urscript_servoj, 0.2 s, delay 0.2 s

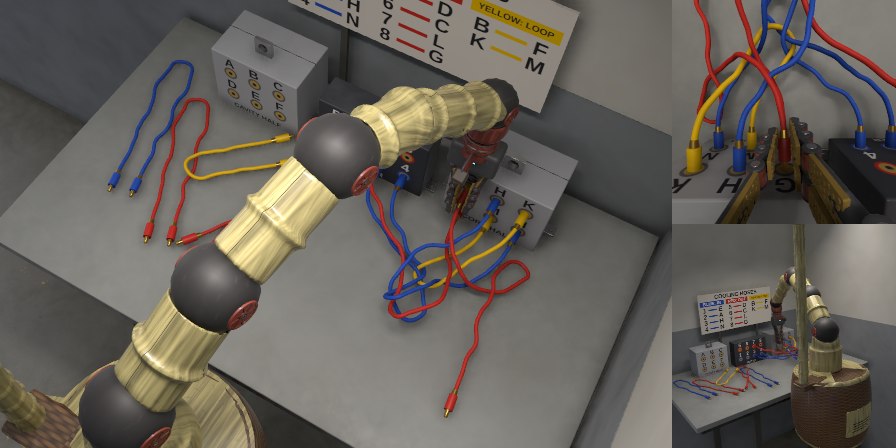R joints 17 50 6 68 -2 60 -18, 724 -213 124, -9 0 -100, -4 100 0, 15. Torso joints 261. Base. Camera -112 -385 1450, 44 23 -87, 50 -86 2
servoj([0.2881, 0.8761, 0.1077, 1.1913, -0.0330, 1.0504, -0.3099])
rq_move(227)
set_torso([0.261])
set_base([0.000, 0.000, 0.0000])

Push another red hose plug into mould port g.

servoj([0.2863, 0.8908, 0.0992, 1.1673, -0.0280, 1.0629, -0.3113])
rq_move(255)
set_base([0.000, 0.000, 0.0006])
